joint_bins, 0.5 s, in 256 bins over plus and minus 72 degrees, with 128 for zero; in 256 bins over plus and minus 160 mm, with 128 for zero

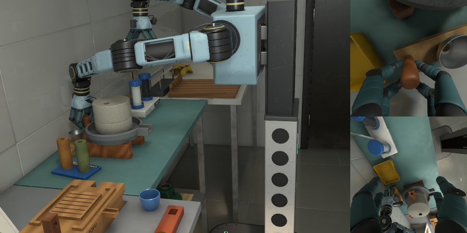R joints 116 26 -92 98 -66 91 91, 428 -35 1107, 3 8 -100, -95 31 0, 110, tips 19 -63 131, 19 63 131, -19 63 131, -19 -63 131. L joints 86 15 -107 50 -84 67 106, 632 135 852, 13 -4 -99, 32 95 1, 18, tips 19 18 130, 19 -17 131, -19 -7 128, -19 7 128. Torso joints 688. Base. Camera -179 1368 1367, 31 -89 -33, -95 -31 -7

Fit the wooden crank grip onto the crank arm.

128 128 128 128 128 128 128 251 128 128 128 128 128 128 128 128 128 128 128 128 138 133 129 141 130 136 135 7 128 128 128 128 129 128 128 129 128 128 127 127 129 128 128 128
